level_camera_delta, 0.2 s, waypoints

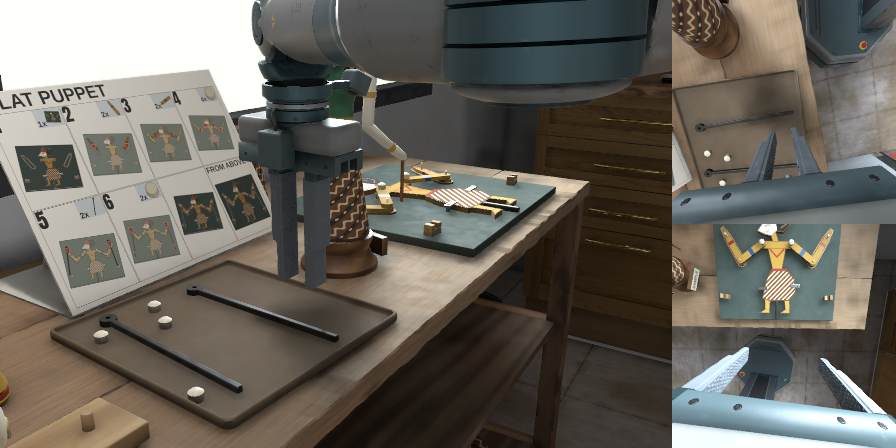R 402 80 1136, 0 100 0, 65 0 76, 128. L -37 271 672, 1 100 1, 79 0 -61, 28. Base. Camera 365, 0 31 95, 100 0 0

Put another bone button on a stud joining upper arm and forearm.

R501500500500500500500 L434503518500500501500 B500500500
